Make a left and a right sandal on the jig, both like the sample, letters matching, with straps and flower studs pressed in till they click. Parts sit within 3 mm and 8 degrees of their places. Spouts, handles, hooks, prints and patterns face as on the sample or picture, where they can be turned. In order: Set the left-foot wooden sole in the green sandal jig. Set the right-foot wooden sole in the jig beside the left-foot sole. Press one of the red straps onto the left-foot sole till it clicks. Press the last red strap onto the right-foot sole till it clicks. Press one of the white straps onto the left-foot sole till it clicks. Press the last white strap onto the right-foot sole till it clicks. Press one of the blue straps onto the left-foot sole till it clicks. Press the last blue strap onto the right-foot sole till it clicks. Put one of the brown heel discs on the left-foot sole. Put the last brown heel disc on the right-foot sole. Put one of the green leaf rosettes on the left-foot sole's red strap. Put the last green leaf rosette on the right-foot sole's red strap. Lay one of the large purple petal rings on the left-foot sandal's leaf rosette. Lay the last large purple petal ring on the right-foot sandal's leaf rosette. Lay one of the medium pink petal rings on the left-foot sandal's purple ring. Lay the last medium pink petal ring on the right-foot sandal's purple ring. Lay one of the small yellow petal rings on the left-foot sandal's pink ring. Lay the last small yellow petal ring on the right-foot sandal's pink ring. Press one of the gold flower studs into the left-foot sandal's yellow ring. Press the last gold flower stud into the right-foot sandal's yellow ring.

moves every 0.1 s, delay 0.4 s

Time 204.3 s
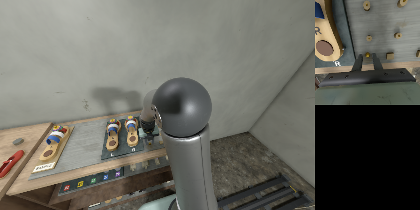C537 R487651346500600500597500525029e509530285

hold
hold
hold
hold
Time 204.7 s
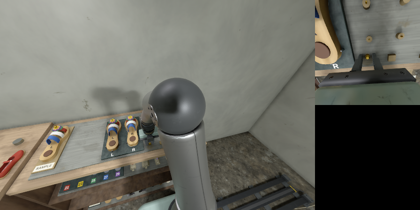C537 R487654345500600500597500525029e508530286

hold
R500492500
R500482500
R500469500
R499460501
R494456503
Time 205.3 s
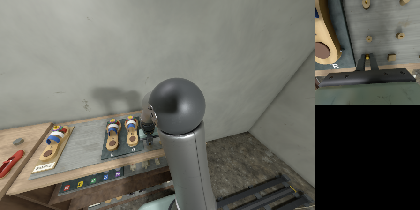C537 R487654345500600500597500524014e508530286

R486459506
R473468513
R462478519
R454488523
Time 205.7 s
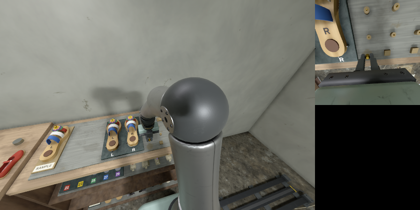C537 R487641346500600500597500524015e515527279

R452494523e464513520
R452498524
R451499524
R452499524
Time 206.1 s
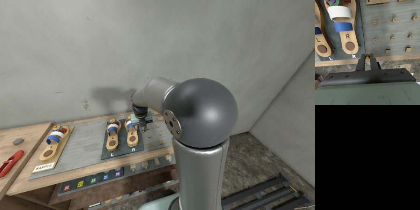C537 R476627351500600500597500524014e513527279

R451498524
R451498524
R452500524
R455503522
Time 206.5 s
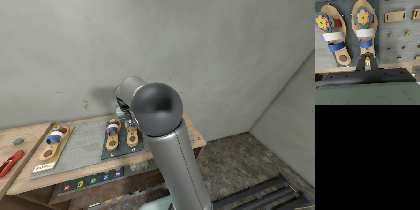C537 R455625361501600500597499524014e498534289

R461507520
R474511513
R486512506
R495507502
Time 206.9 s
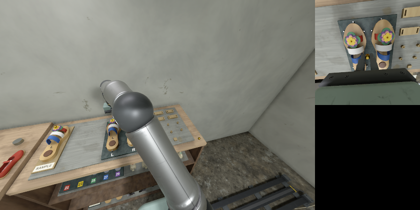C537 R434624372501600500597499525014e483546299

hold
hold
R500499500
hold
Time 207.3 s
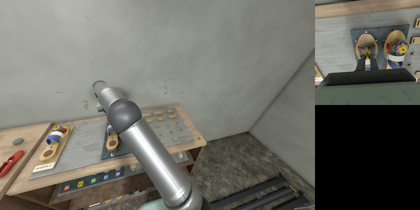C537 R421628378500600500597500524014e475556306

hold
R500503501
R500506501
R500509500
